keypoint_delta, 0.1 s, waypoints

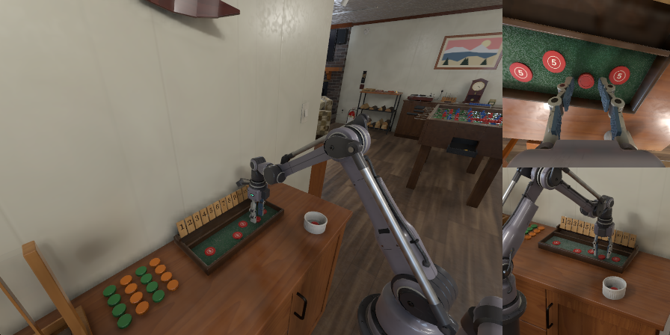R 25 561 712, 0 100 0, 56 0 83, 44. Camera 599, 0 43 90, 100 0 0

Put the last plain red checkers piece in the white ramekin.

R500505500
